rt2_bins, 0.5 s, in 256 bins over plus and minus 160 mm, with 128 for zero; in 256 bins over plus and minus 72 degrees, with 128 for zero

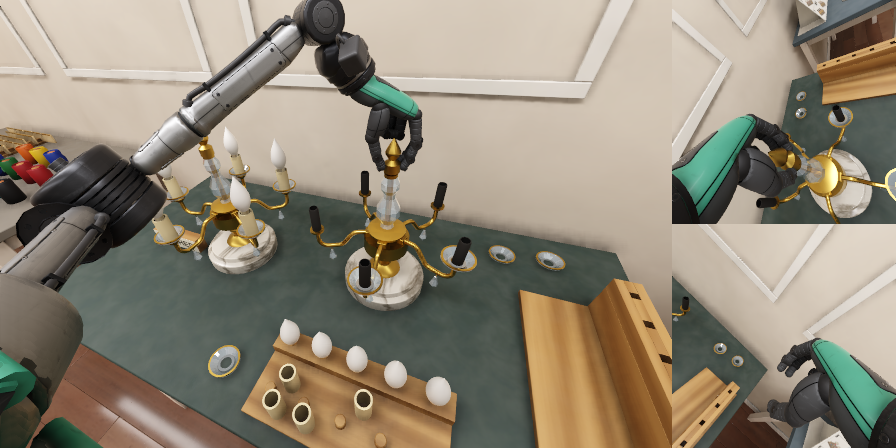R 541 -329 466, 1 0 -100, 98 20 1, 41, tips 15 19 124, 23 75 125, 6 75 125, -10 40 66, -22 39 60. L 561 120 303, -1 0 -100, -56 83 1, 19, tips 15 -30 124, 24 -66 126, 6 -64 124, -10 -40 63, -21 -39 57. Base. Head 23 32. Camera 151 35 519, 69 33 -64, 38 -92 -6

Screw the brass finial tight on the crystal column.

0 128 128 128 128 128 128 145 128 128 128 128 128 128 128 128 128 128 128 128 128 128 128 129 127 128 128 127 36 243 128 128 128 128 128 128 128 128 128 128 127 124 127 127 126 128 128 128 128 128
